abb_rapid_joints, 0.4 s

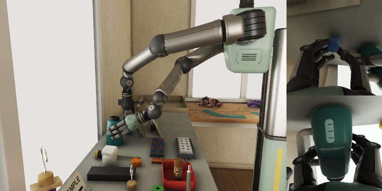R joints 63 -19 -124 46 -12 -55 39, 665 200 71, 88 14 -45, -15 99 0, 72, tips 0 -47 145, 23 46 146, 0 43 147, -23 36 146. L joints 81 2 -112 47 -63 11 58, 642 49 75, 1 -8 -100, -16 98 -8, 16, tips 0 15 143, 23 -19 146, 0 -19 146, -23 -4 141. Torso joints 890. Base. Camera 224 1163 436, 28 -95 -17, -96 -28 0
T_ROB_R: MoveAbsJ [63.3,-19.2,-124.3,46.2,-11.5,-54.9,39.4], vmax, fine, tool0;
T_ROB_R: g_MoveTo 72.2;
T_ROB_R: Set_thumb [0.0,-46.8,144.7];
T_ROB_R: Set_index [23.0,46.3,146.0];
T_ROB_R: Set_middle [0.0,43.0,146.7];
T_ROB_R: Set_ring [-23.0,35.8,146.4];
T_ROB_L: MoveAbsJ [81.2,2.4,-112.5,46.6,-63.1,10.9,57.9], vmax, fine, tool0;
T_ROB_L: g_MoveTo 16.0;
T_ROB_L: Set_thumb [0.0,14.6,142.9];
T_ROB_L: Set_index [23.0,-19.0,146.3];
T_ROB_L: Set_middle [0.0,-19.1,146.4];
T_ROB_L: Set_ring [-23.0,-4.1,141.3];
Set_torso [890.0];
Set_base [0.0,0.0,0.0];

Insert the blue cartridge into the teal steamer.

T_ROB_R: MoveAbsJ [63.2,-19.4,-124.4,45.8,-11.6,-55.0,39.3], vmax, fine, tool0;
T_ROB_R: g_MoveTo 57.5;
T_ROB_R: Set_thumb [0.0,-5.0,134.0];
T_ROB_R: Set_index [23.0,16.6,141.3];
T_ROB_R: Set_middle [0.0,15.1,141.7];
T_ROB_R: Set_ring [-23.0,18.8,143.4];
T_ROB_L: MoveAbsJ [83.7,4.2,-110.7,50.6,-65.5,10.3,59.1], vmax, fine, tool0;
T_ROB_L: g_MoveTo 1.1;
T_ROB_L: Set_thumb [0.0,-7.8,131.2];
T_ROB_L: Set_index [23.0,0.1,139.2];
T_ROB_L: Set_middle [0.0,0.4,139.4];
T_ROB_L: Set_ring [-23.0,-3.1,141.1];
Set_base [-0.2,0.2,0.0];
